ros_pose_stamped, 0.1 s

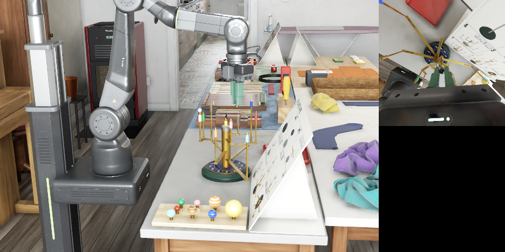R 507 -97 1030, 0 0 -100, 64 -77 0, 12. Camera 566 -1750 1435, -12 95 -28, 99 12 -2
pose: {position: {x: 0.5066, y: -0.0969, z: 1.0301}, orientation: {x: 0.940, y: 0.342, z: -0.001, w: 0.001}}
gripper: {position: 0.0115}

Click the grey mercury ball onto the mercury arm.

pose: {position: {x: 0.5104, y: -0.0922, z: 1.0195}, orientation: {x: 0.940, y: 0.342, z: 0.002, w: -0.002}}
gripper: {position: 0.0000}
